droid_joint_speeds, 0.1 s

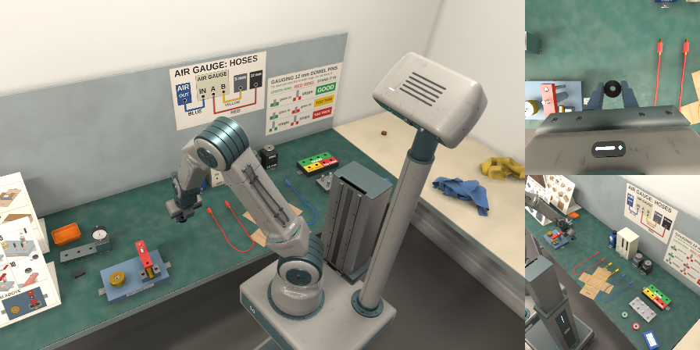R joints 51 28 -29 125 29 10 -7, 153 -477 947, -4 -38 -92, -100 10 1, 31. Torso joints 561. Base. Camera 566 402 1908, -52 -58 -63, -76 65 3

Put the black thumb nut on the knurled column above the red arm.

[-0.02, 0.01, -0.01, 0.00, 0.00, 0.00, 0.01, 0.80, 0.000, 0.225, 0.001, 0.06]
